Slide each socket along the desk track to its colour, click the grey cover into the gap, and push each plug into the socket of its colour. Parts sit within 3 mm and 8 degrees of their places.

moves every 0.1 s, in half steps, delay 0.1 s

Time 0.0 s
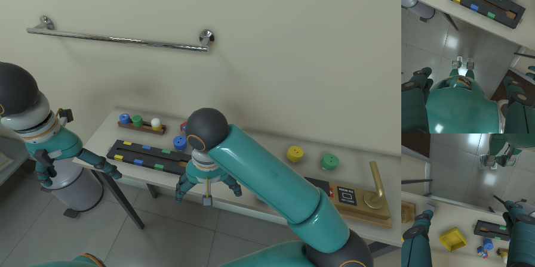C549 R499625309500600500400500498126t500425646i512574647m488574647e551602269 L430603310500600499600500502126t500575645i512426647m488426647e358565311

hold
B504498497
B514492489
B526484478
B537476469
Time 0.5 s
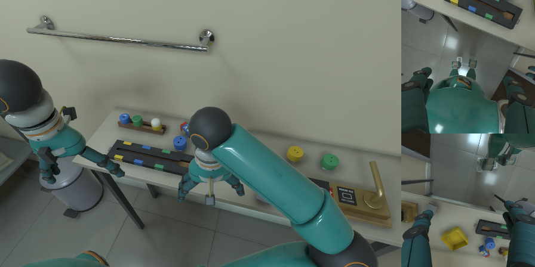C549 R502625310501600501400501501126t500425646i512574647m488574647e553602270 L433602312500600500600500499126t500575645i512426647m488426647e360565314

B545471463
B548469461
B546470462
B541474466
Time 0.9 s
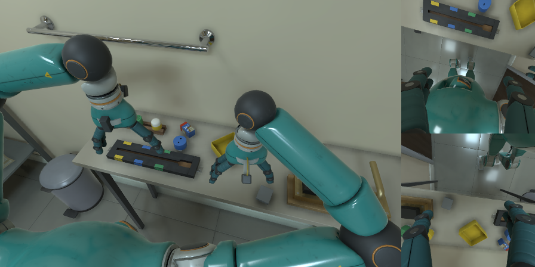C549 R523625321500600500401500512126t500425646i512574647m488574647e568602274 L455603331500600499599500488126t500575645i512426647m488426647e381565338

B533479472
B521487482
B508495493
hold
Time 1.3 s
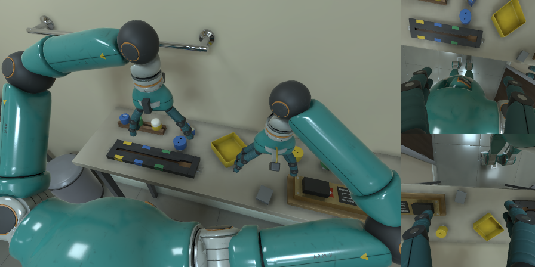C549 R538626326500600500402500519126t500425646i512574647m488574647e580602275 L471603341499600499598501481126t500575645i512426647m488426647e399565355

hold
hold
hold
hold
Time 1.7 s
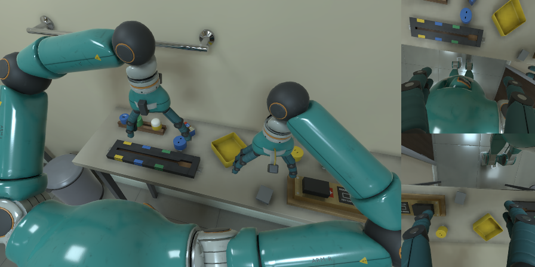C549 R536625325500600500402500519126t500425646i512574647m488574647e580602275 L469603340500600500598500481126t500575645i512426647m488426647e399565355

hold
hold
R507510505502500502500t500508500i500492500m500492500e506518501 L488506503500494500500t500492500i500509500m500509500
R516522514507500505500t500512500i500488500m500488500e513540505 L473514509500488500500t500488500i500512500m500512500
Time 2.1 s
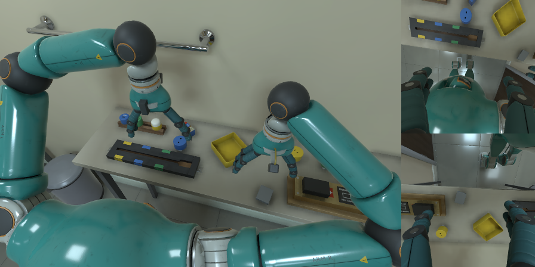C549 R537625325500600500402500519126t500425646i512574647m488574647e580602275 L469603340500600500598500482126t500575645i512426647m488426647e399565355

R524536522511498507500t500511500i500489500m500489500e520566500 L451524515500480500500t500488500i500511500m500511500
R533548529517498508500t500509499i500490499m500490499e520586500 L436532519500472500500t500491499i500511499m500511499
R544562538521498512500t500507500i500489500m500489500e517602488 L420538524500464500500t500493500i500511500m500511500
R551570545524498516500t500506500i500489500m500489500e509596469 L410542527500460500500t500494500i500511500m500511500
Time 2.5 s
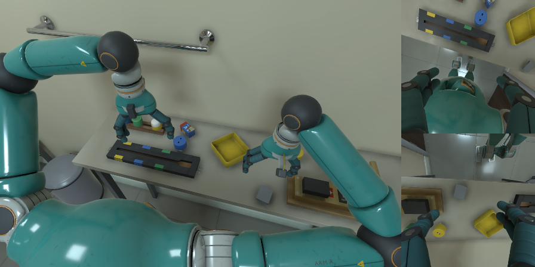C549 R543634331494599511402492517103t500439646i512559647m488559647e583615276 L457608344500600500600500499103t500561646i512441647m488441647e388567358

R557568548524500516500t500506500i500488500m500488500e503584455 L406546528498458500500t500494500i500512500m500512500
R562560552524500514500t500507500i500489500m500489500e497550452 L406542526500458500500t500493500i500512500m500512500
R564550558513498507500t500507500i500489500m500489500e498496462 L406544528500458502500t500493500i500512500m500512500
R567538564500498498500t500508500i500495500m500495500e500450496 L406544528500458500500t500492500i500512500m500512500
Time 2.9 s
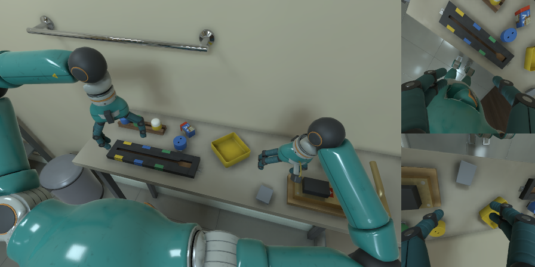C549 R555648342482595526404478514082t500446646i512546647m488546647e584633267 L437618350500600500595500531082t500554646i512455647m488455647e366571358

R568526571489498489500t500508500i500495500m500495500e497412532 L404546528498458500500t500491500i500510500m500510500e403540474
R566514574482496486500t500509500i500497500m500497500 L406544528500460502500t500491500i500505500m500505500e410536467
R563502566482498484500t500498500i500499500m500499500 L416540525500464502500t500491500i500504500m500504500e422534466
R558500556482500486500t500503499i500494499m500494499e443340568 L426538522500466502500t500491500i500502500m500502500e434536467
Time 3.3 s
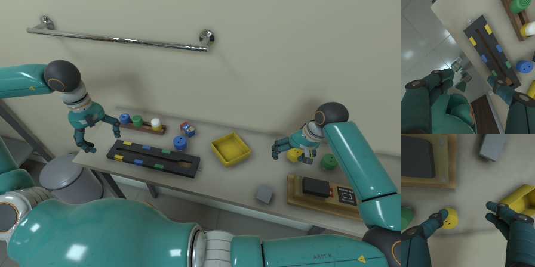C549 R572654358489598515402487513067t500456646i512540647m488540647e581605275 L414629357500600500579500561061t500543646i512465647m488465647e340582351

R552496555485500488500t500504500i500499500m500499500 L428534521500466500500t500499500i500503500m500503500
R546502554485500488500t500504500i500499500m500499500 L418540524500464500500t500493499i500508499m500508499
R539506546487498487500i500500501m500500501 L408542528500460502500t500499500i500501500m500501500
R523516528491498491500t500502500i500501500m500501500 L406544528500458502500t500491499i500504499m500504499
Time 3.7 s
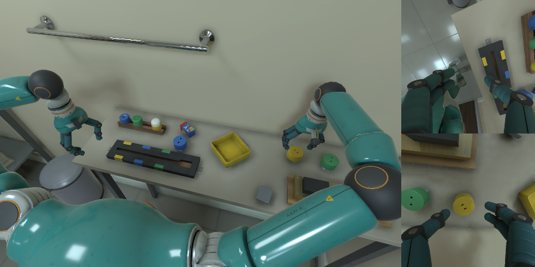C549 R582654367497600504401496514063t500458646i512538647m488538647e570587290 L399636361501600500562500578051t500537645i512470646m488470646e329589343

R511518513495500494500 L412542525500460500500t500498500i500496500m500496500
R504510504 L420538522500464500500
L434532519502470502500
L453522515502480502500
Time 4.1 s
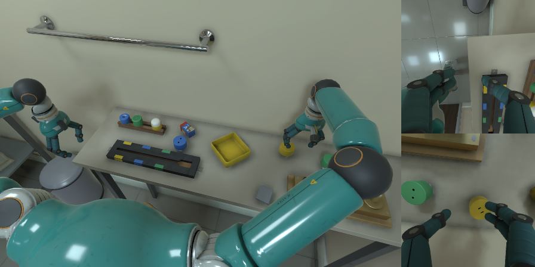C549 R584657369500600500401500514062t500459646i512539647m488539647e566586298 L380645367501600499537500593049t500534645i512468646m488468646e317598330

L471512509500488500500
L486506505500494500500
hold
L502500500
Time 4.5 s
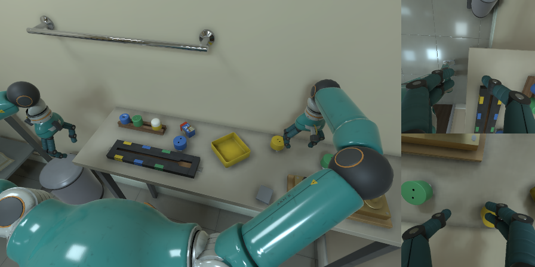C549 R584657369500600500401500514062t500460646i512539647m488539647e566586298 L375648369501600500529500596050t500534645i512467646m488467646e314601325

hold
hold
hold
R493498509
R482496518
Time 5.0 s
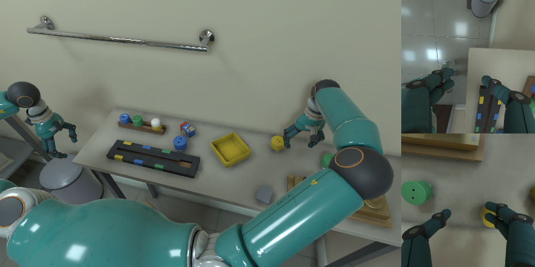C549 R584657370500600500401500514062t500460646i512539647m488539647e566586298 L375648368500600500529500596050t500534645i512467646m488467646e314601325

R469494531500498500500e491506527
R458492544e490512535
R455492547500498500500e488514539
R454494545e484510538
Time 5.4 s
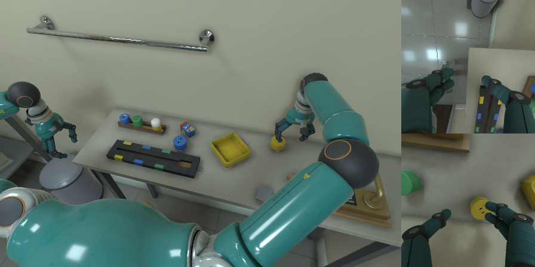C549 R577655377500600500401500513062t500460646i512539647m488539647e564587304 L375648368500600500529500596050t500534645i512467646m488467646e314601325

R469508531500498500500e491514529
R484516516e497510514
R496514504e501506506
Re502504502
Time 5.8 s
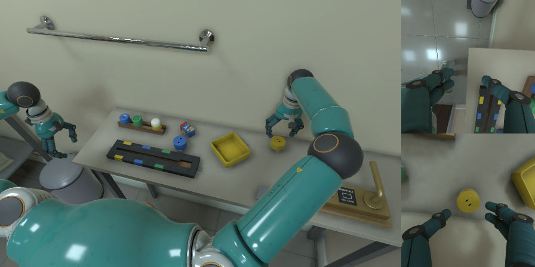C549 R571657383500600500401500512062t500460646i512539647m488539647e561589310 L375648368500600500529500596050t500534645i512467646m488467646e314601325

hold
hold
hold
R500510496
R497524492
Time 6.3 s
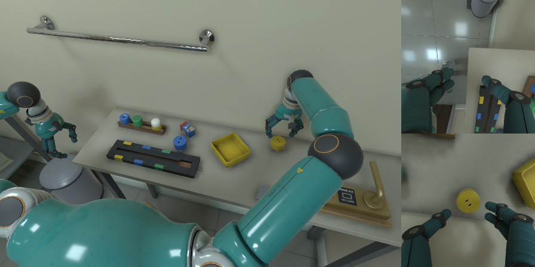C549 R572657383500600500401500512062t500460646i512539647m488539647e562590310 L375648368500600500529500596050t500534645i512467646m488467646e314601325

R499538492
R499544494
R500540496
R500530500
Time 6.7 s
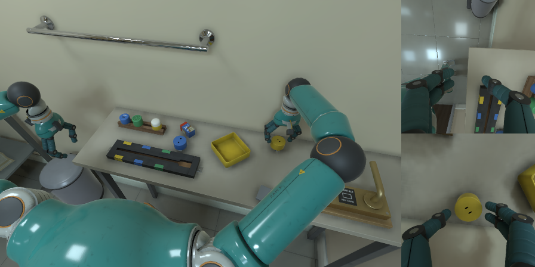C549 R571666382500600500401500512062t500460646i512539647m488539647e563592309 L375648368500600500529500596050t500534645i512467646m488467646e314601325

R500516500
R500504500
hold
Rt500504500i500496500m500496500
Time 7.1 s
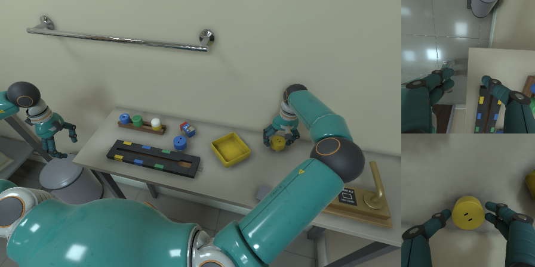C549 R571669382500600500401500512062t500460646i512539647m488539647e563592309 L375648368500600500529500596050t500534645i512467646m488467646e314601325

Rt500505500i500495500m500495500
Rt500505500i500495500m500495500
Rt500505500i500495500m500495500
Rt500505500i500495500m500495500
Rt500505500i500495500m500495500
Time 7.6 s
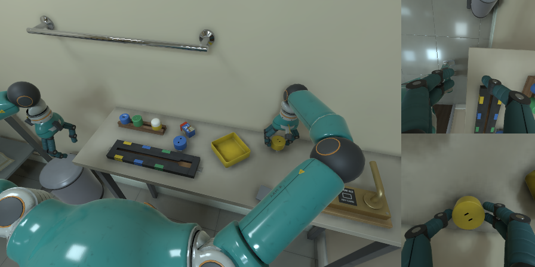C549 R571669382500600500401500512052t500465646i512534647m488534647e564592309 L375648368500600500529500596050t500534645i512467646m488467646e314601325

Rt500500499i500499500m500495500
Rt500503499i500498499m500499499
Rt500506498i500496499m500497499
Rt500511498i500494499m500495499
Ri500493499m500494499
